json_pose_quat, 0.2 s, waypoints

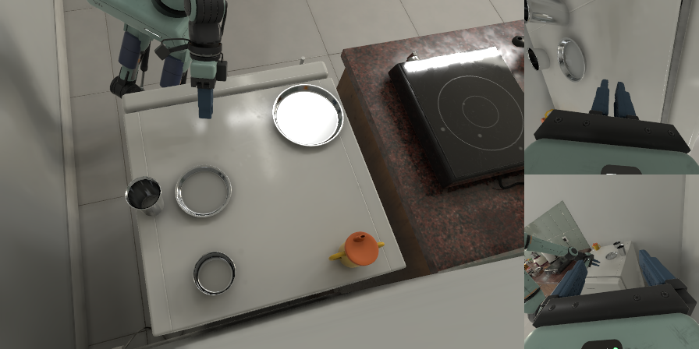R 244 -65 320, 40 91 -7, 89 -41 -20, 94. L 238 439 64, 48 25 -84, -74 -40 -54, 15. Camera 576 733 768, -36 -14 -92, -51 86 7
{"right": {"position": [0.244, -0.065, 0.320], "rotation": [0.427, -0.649, -0.336, -0.532], "gripper": 0.094}, "left": {"position": [0.238, 0.439, 0.064], "rotation": [0.242, -0.822, 0.493, -0.146], "gripper": 0.015}}

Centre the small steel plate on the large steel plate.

{"left": {"position": [0.271, 0.472, 0.069], "rotation": [0.236, -0.800, 0.529, -0.156]}}
